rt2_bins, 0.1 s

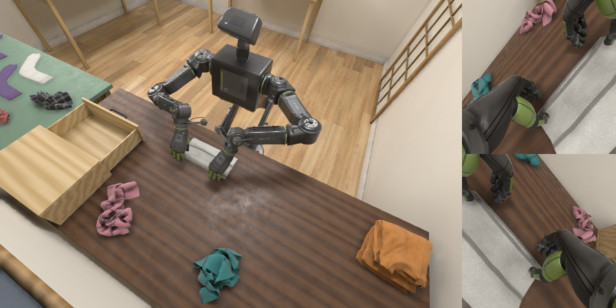R 513 -33 37, -9 -2 -100, 95 29 -9, 38, tips 15 20 124, 21 74 126, 4 74 125, -12 74 121, -27 76 109. L 515 154 35, -8 3 -100, -94 32 8, 38, tips 15 -21 124, 21 -73 125, 4 -74 125, -13 -74 121, -28 -76 109. Base. Camera 922 400 886, -51 -24 -83, -48 87 5

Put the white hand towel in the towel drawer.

0 128 128 124 128 126 130 154 128 128 128 128 128 128 128 128 128 128 128 128 128 128 128 127 128 124 128 128 128 155 128 128 128 128 128 128 128 128 128 128 128 128 128 128 128 128 128 128
